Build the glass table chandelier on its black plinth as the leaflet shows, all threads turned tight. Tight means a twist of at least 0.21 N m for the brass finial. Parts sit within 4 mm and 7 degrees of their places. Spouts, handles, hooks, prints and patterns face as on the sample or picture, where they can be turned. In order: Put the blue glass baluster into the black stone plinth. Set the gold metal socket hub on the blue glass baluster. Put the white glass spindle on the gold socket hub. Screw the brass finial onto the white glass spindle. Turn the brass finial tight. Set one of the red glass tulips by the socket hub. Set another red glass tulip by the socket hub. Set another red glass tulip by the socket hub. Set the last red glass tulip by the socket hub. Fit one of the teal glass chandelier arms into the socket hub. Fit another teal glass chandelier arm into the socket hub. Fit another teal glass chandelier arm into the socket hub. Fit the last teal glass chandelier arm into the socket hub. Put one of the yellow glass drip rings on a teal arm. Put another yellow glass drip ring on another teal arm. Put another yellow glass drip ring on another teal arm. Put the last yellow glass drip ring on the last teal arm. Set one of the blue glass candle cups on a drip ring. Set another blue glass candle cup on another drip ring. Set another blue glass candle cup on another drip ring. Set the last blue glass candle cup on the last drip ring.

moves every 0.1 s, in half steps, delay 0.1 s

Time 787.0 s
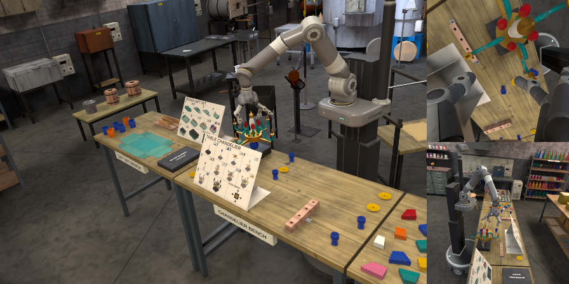C527 R521703697500600505597499522074t500445676i530621661m500542672r470624657e603583671

R549574444498530502500t500505500i500503497m500491498r500498502e507508472
R555572447498528502500t500503496i500504496m500499500r500501500
R562570453496528502500t500504499i500504497m500495499r500499501
R566572459496528500500t500512497i500501499m500489497r500496504
R566570463498526500500t500501499i500504496m500501500r500499500e506520452
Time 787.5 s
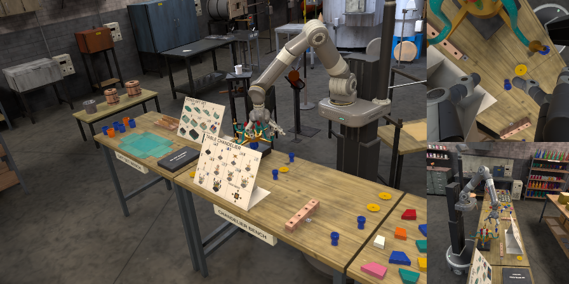C527 R537725681500600502600500491058t500456672i530622660m500537670r470623658e605586661

R566568465498526500500t500499497m500507501r500503497e509530435
R562568467498524500500m500510502e501530448
R557570473498522500500r500502498
R549570478498520500500
R541570478498516500500
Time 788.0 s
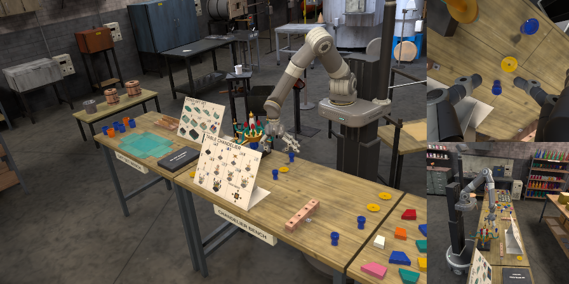C527 R553743672500600501595500469060t500457669i530624657m500541670r470625657e605593649

R531570482498512500500
R522564491498508500500
R512548495
R504530498
R500514498
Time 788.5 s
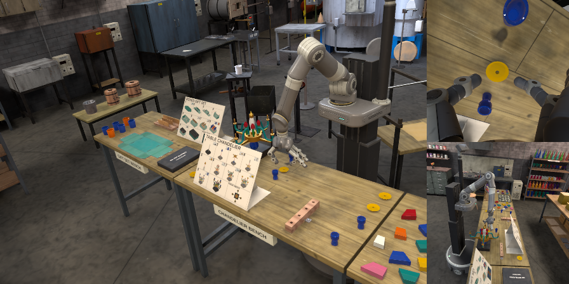C527 R561761669500600500591500459061t500457669i530624657m500541670r470624657e595602647

hold
hold
hold
R500508500
R500518500
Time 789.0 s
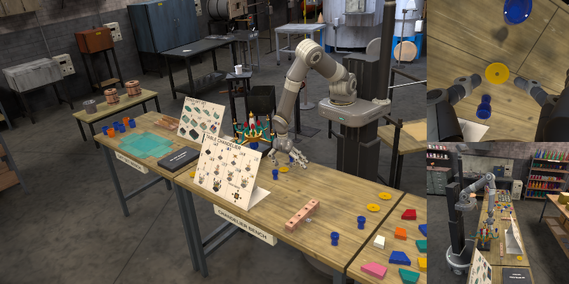C527 R561763668500600500591500459061t500457669i530624657m500541670r470624657e593604647

R498526500
R498530500e474520507
R500524498e478516509
R500516500t500502497m500496493e486510507
R500510500t500504494m500498498e490508502
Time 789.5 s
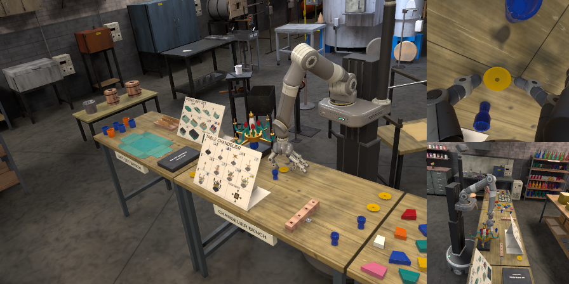C527 R560770668500600500591500460061t500457669i530624657m500541670r470624657e587608648

R500510502t500504498i500498502m500495500r500498502e490506502
R500510500t500507498i500494505m500491500r500495504e492506502
R502506500t500509498i500493506m500484496r500493506e496506502
R500508500t500510497i500492506m500484495r500492506e494506500
Ri500492506r500492506e494504500
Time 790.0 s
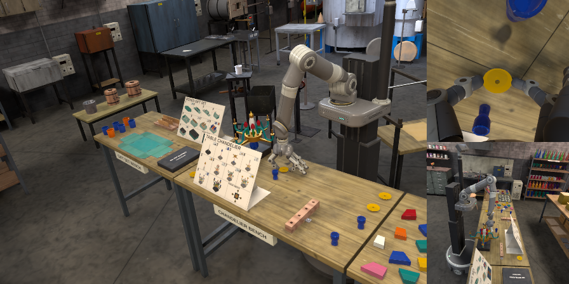C527 R560772668500600500591500459050t500462664i530620661m500535667r470620660e586609649

Rt500510497i500492506r500492506
Ri500492505m500487496r500492505
R502502500t500510496i500492505m500487495r500492505
R502494500i500492505r500492505
R500480500t500510497i500492505r500492505
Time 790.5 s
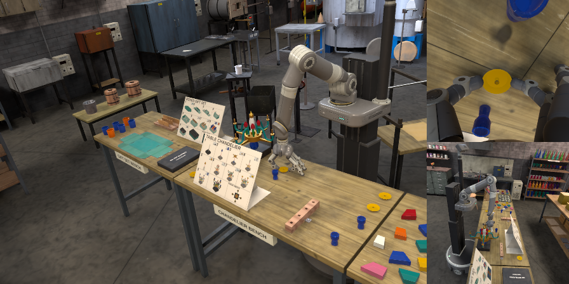C527 R561772668500600500591500459049t500462663i530609669m500534666r470608669e586609649

R500460500i500492505r500492505
R500444504500498500500i500492504r500491504
R495424514500494500500
R491408524500492500500
R489400531502490498500i500497501r500498501
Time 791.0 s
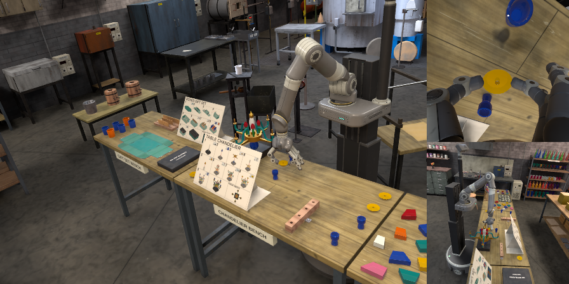C527 R560759670500600499592500461049t500462663i530598675m500534666r470596675e595600649

R488400537502488498500
R486402543500486498500
R484402547500484498500
R482404549502484498500
R482406549502484498500e545460552
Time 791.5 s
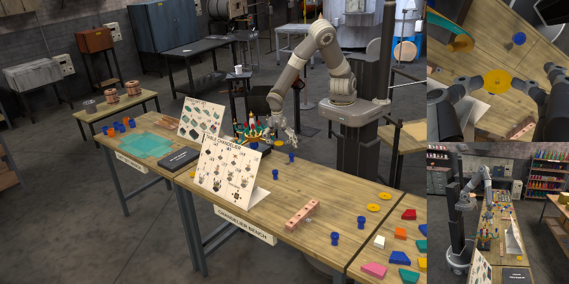C527 R556728682501600499597499475049t500462663i530595676m500534666r470594676e615581660

R480412551502482498500
R481420553502482498500
R482452549500484498500
R484488541500486498500
R487512525
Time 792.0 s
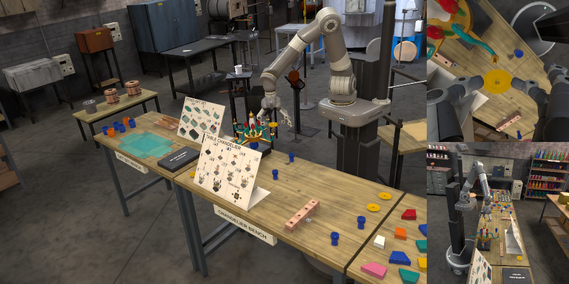C527 R552710694502600499599498489049t500462663i530595676m500534666r470594676e621575671

R494520508
R500514500
hold
hold
R500500502500498500500
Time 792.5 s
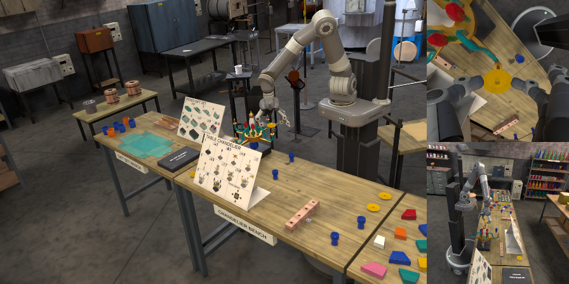C527 R551713697503600500600497492049t500462663i530595676m500534666r470594676e617577670

hold
hold
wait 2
R502502502498500500500
R502504504
R502506506498500502500
